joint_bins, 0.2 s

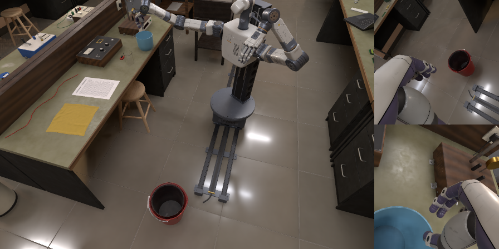R joints 81 64 -33 53 23 -104 47, 490 -744 932, 0 7 -100, 9 -99 -7, 30, tips 15 24 125, 24 69 125, 6 69 126, -10 40 66, -21 39 59. L joints 139 62 -80 97 98 -110 37, 419 340 1150, 0 0 -100, -100 0 0, 96, tips 15 12 123, 21 -106 124, 4 -106 125, -13 -107 122, -28 -104 102. Torso joints 468. Base. Camera 1365 978 1873, -39 -50 -77, -77 64 -2

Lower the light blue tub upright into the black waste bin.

124 123 128 114 126 142 129 80 128 128 128 128 128 128 128 128 128 128 128 128 128 128 128 129 128 128 129 128 128 128 255 128 128 128 128 128 128 128 128 128 128 128 128 128 128 128 128 128 128 128
